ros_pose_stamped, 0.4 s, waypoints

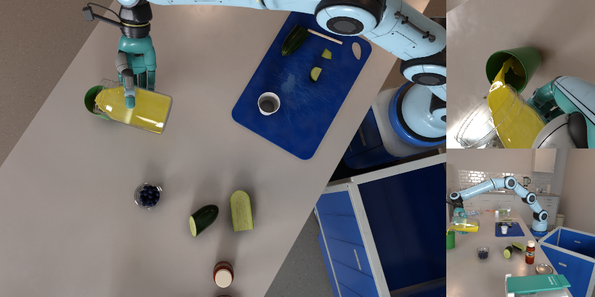R 406 785 147, -98 19 -8, 12 21 -97, 86, tips 18 3 148, 24 107 149, 4 108 149, -15 108 144, -33 102 130. Camera 125 637 1088, 14 -4 -99, -24 -97 0
pose: {position: {x: 0.4064, y: 0.7852, z: 0.1475}, orientation: {x: -0.507, y: -0.532, z: 0.368, w: 0.569}}
gripper: {position: 0.0862}
thumb: {thumb_x: 0.0177, thumb_y: 0.0033, thumb_z: 0.1480}
index: {index_x: 0.0242, index_y: 0.1069, index_z: 0.1489}
middle: {middle_x: 0.0043, middle_y: 0.1077, middle_z: 0.1490}
ring: {ring_x: -0.0154, ring_y: 0.1083, ring_z: 0.1444}
little: {little_x: -0.0328, little_y: 0.1020, little_z: 0.1296}

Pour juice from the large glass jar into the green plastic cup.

pose: {position: {x: 0.4054, y: 0.7819, z: 0.1376}, orientation: {x: -0.483, y: -0.577, z: 0.313, w: 0.580}}
gripper: {position: 0.0722}
thumb: {thumb_x: 0.0197, thumb_y: 0.0350, thumb_z: 0.1460}
index: {index_x: 0.0239, index_y: 0.0864, index_z: 0.1487}
middle: {middle_x: 0.0049, middle_y: 0.0972, middle_z: 0.1482}
ring: {ring_x: -0.0146, ring_y: 0.1029, ring_z: 0.1446}
little: {little_x: -0.0330, little_y: 0.1009, little_z: 0.1299}
